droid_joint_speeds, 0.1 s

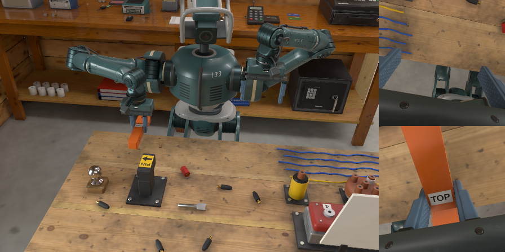R joints 126 52 -106 120 -64 91 -117, 363 -197 143, 0 1 -100, 3 -100 -1, 32. L joints 154 41 -119 91 136 -106 45, 378 227 327, 0 0 -100, 0 -100 0, 110. Torso joints 245. Base. Camera 1384 143 908, -81 -12 -58, -15 99 1

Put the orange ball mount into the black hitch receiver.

[-0.21, -0.43, -0.04, 0.11, -0.14, -0.31, 0.40, 0.80, 0.00, 0.01, 0.00, 0.02, -0.01, 0.01, 0.00, 0.00, 0.004, 0.000, 0.000, 0.00]
